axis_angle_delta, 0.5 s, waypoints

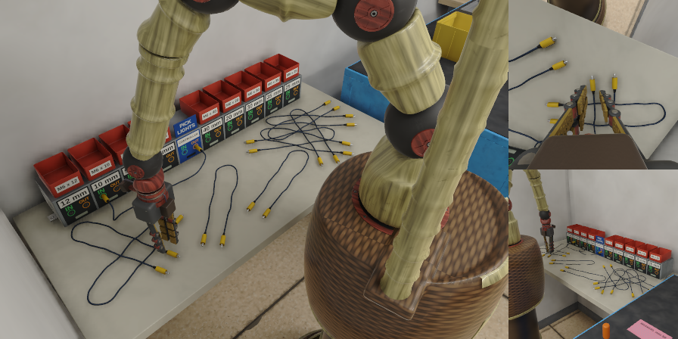R 515 213 55, 0 0 -100, -16 99 0, 26. Base. Camera -44 602 883, 43 -60 -68, -82 -57 -2

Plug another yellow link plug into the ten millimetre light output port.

position: -0.1 -0.1 -3.7; rotation: -0.63 0.78 0.00 0.1; gripper: 0.0
base: 0.0 0.0 0.0
